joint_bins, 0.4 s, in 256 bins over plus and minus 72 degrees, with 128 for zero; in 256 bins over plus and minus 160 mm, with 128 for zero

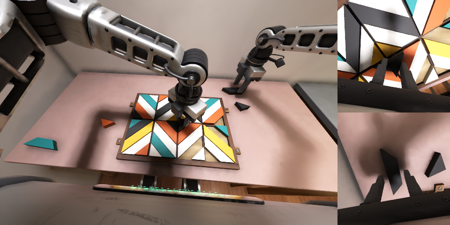R joints 101 39 -122 68 -72 70 109, 549 -301 44, 0 0 -100, -100 -8 0, 45. L joints 102 8 -107 108 -83 72 51, 328 -30 64, 0 0 -100, -72 -70 0, 29. Torso joints 352. Base. Head 4 55. Camera 112 5 414, 57 4 -82, 7 -100 0

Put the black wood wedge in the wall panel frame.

126 128 128 127 128 126 128 105 127 128 127 128 127 127 128 45 128 128 128 128 128 128
